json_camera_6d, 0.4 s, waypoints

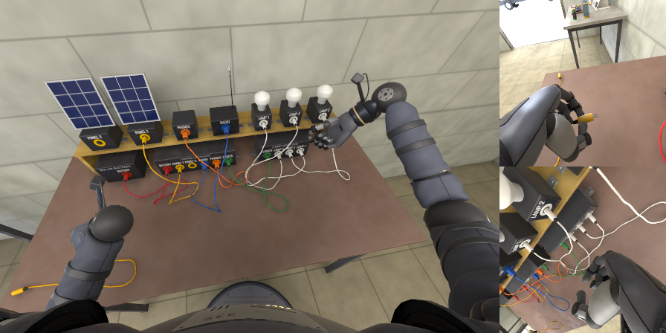R 181 -93 605, -95 29 10, 20 35 91, 7, tips 18 31 106, 18 63 108, 6 44 74, -10 41 66, -21 39 59. L -424 180 562, -20 22 96, 91 -33 26, 0, tips 17 -36 105, 19 -57 108, 6 -45 63, -10 -43 56, -22 -42 51. Base. Head 0 53. Camera 656, 0 -61 -80
{"right": {"position": [0.181, -0.093, 0.605], "rotation": [-0.233, -0.890, 0.392, 0.204, 0.349, 0.915], "gripper": 0.007, "thumb": [0.018, 0.031, 0.106], "index": [0.018, 0.063, 0.108], "middle": [0.006, 0.044, 0.074], "ring": [-0.010, 0.041, 0.066], "little": [-0.021, 0.039, 0.059]}, "left": {"position": [-0.424, 0.180, 0.562], "rotation": [-0.370, -0.919, 0.135, 0.908, -0.327, 0.261], "gripper": 0.000, "thumb": [0.017, -0.036, 0.105], "index": [0.019, -0.057, 0.108], "middle": [0.006, -0.045, 0.063], "ring": [-0.010, -0.043, 0.056], "little": [-0.022, -0.042, 0.051]}, "base": [0.000, 0.000, 0.000], "head": [0.000, 0.920]}

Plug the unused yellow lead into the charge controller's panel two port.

{"right": {"position": [0.182, -0.093, 0.604], "rotation": [-0.233, -0.890, 0.391, 0.203, 0.349, 0.915], "gripper": 0.007, "thumb": [0.018, 0.031, 0.106], "index": [0.018, 0.063, 0.108], "middle": [0.006, 0.044, 0.075], "ring": [-0.010, 0.041, 0.066], "little": [-0.021, 0.039, 0.059]}, "left": {"position": [-0.346, 0.141, 0.593], "rotation": [-0.131, -0.974, 0.185, 0.989, -0.116, 0.092], "gripper": 0.000, "thumb": [0.020, -0.056, 0.092], "index": [0.023, -0.036, 0.094], "middle": [0.006, -0.045, 0.063], "ring": [-0.010, -0.043, 0.056], "little": [-0.021, -0.042, 0.051]}, "base": [0.000, 0.000, 0.000], "head": [0.000, 0.920]}
